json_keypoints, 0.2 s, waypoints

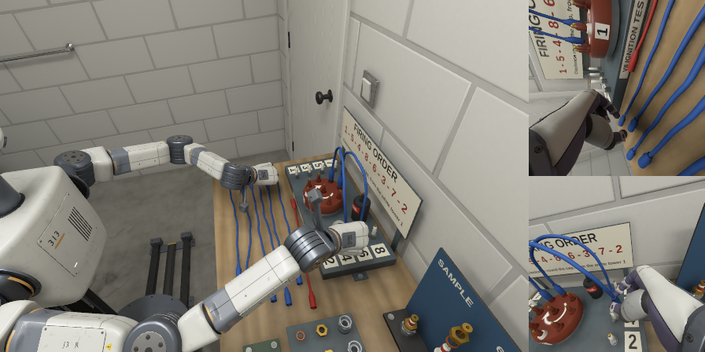R 830 -48 982, 14 72 -68, 98 -19 0, 2, tips 15 35 124, 16 59 126, 7 45 63, -10 43 56, -22 42 51. L 650 281 870, 1 68 -73, -100 1 0, 14, tips 15 -27 125, 15 -67 125, 7 -44 74, -10 -41 66, -21 -39 60. Base. Camera 630 -479 1580, 1 74 -67, 99 -10 -10
{"right": {"points": [812.7, -134.0, 1063.7, 818.8, -45.7, 981.9, 840.4, -49.9, 981.9], "thumb": [14.6, 35.2, 124.1], "index": [15.6, 59.2, 125.5], "middle": [6.6, 45.2, 62.7], "ring": [-10.5, 43.1, 56.1], "little": [-22.2, 42.1, 51.0]}, "left": {"points": [649.0, 199.5, 957.7, 633.1, 281.4, 869.9, 666.7, 281.0, 869.8], "thumb": [15.0, -27.0, 124.5], "index": [14.9, -67.3, 125.4], "middle": [6.6, -43.9, 74.2], "ring": [-9.9, -40.6, 65.8], "little": [-21.1, -39.3, 59.6]}, "base": [0.0, 0.0, 0.000]}

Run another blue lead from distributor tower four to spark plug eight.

{"right": {"points": [811.8, -142.5, 1063.7, 819.7, -54.5, 981.9, 839.3, -58.4, 981.9], "thumb": [18.9, 65.1, 110.1], "index": [21.4, 30.0, 111.1], "middle": [6.5, 45.2, 62.6], "ring": [-10.6, 43.4, 56.0], "little": [-21.5, 41.3, 50.9]}, "left": {"points": [651.4, 193.5, 957.6, 636.4, 275.6, 869.9, 669.6, 274.9, 869.8], "thumb": [14.7, -26.6, 124.8], "index": [15.2, -67.1, 125.4], "middle": [6.6, -44.0, 74.4], "ring": [-9.9, -40.5, 64.9], "little": [-20.9, -39.1, 59.7]}, "base": [0.0, 0.0, 0.008]}
